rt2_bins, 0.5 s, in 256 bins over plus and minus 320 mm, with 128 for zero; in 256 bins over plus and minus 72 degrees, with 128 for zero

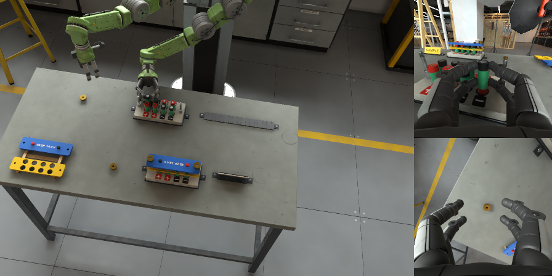R 487 -470 155, 0 0 -100, 79 61 0, 68, tips 18 -42 146, 18 42 147, -18 42 147, -18 -42 147. L 526 -200 74, 98 21 0, 21 -98 0, 15, tips 18 16 146, 18 -15 146, -18 -15 146, -18 16 146. Base. Camera 1629 131 1548, -54 -2 -84, -14 99 6

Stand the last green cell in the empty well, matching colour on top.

0 128 128 128 128 128 128 118 128 128 128 128 128 128 128 128 128 128 128 128 128 128 123 128 128 128 254 128 128 128 128 128 128 128 128 128 128 128 128 128 128 128
